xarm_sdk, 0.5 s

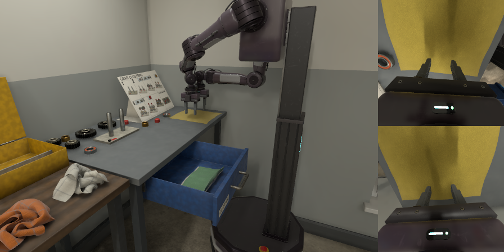R 469 -239 840, 0 0 -100, 100 -1 0, 50. L 468 -96 840, 0 0 -100, -100 0 0, 50. Base. Camera -170 1173 1237, 43 -84 -32, -89 -45 -1
right.set_servo_cartesian([469.1, -239.0, 839.8, -179.9, 0.0, 89.6])
right.set_gripper_position(387)
left.set_servo_cartesian([467.8, -96.2, 840.3, 179.8, 0.0, -90.2])
left.set_gripper_position(385)
base.move(0.0, 0.0, 0.0)

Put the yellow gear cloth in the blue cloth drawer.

right.set_servo_cartesian([469.9, -238.7, 820.2, -179.9, 0.0, 89.6])
left.set_servo_cartesian([468.3, -95.6, 819.5, 179.8, -0.1, -90.2])
base.move(0.0, 0.2, 0.0)
